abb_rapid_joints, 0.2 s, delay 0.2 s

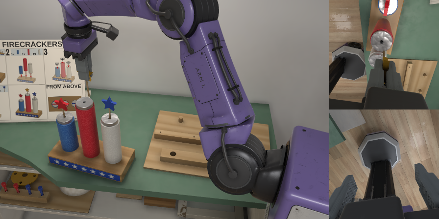R joints 128 46 86 127 88 113 -136, 325 -108 363, 0 0 -100, 0 -100 0, 94. L joints 156 26 -67 75 39 -87 46, 285 707 346, 0 -1 -100, 100 7 0, 7. Torso joints 829. Base. Camera -399 226 894, 73 26 -64, 36 -93 3
T_ROB_R: MoveAbsJ [127.7,46.0,85.5,127.0,87.5,113.0,-136.3], vmax, fine, tool0;
T_ROB_R: g_MoveTo 94.0;
T_ROB_L: MoveAbsJ [156.0,26.0,-66.9,75.1,38.7,-86.9,46.2], vmax, fine, tool0;
T_ROB_L: g_MoveTo 7.4;
Set_torso [829.5];
Set_base [0.0,0.0,0.0];

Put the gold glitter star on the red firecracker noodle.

T_ROB_R: MoveAbsJ [127.7,45.8,85.5,126.9,87.5,113.1,-136.3], vmax, fine, tool0;
T_ROB_L: MoveAbsJ [156.2,27.6,-68.0,74.0,38.2,-86.0,44.4], vmax, fine, tool0;
T_ROB_L: g_MoveTo 0.4;
Set_base [-0.1,0.0,0.0];
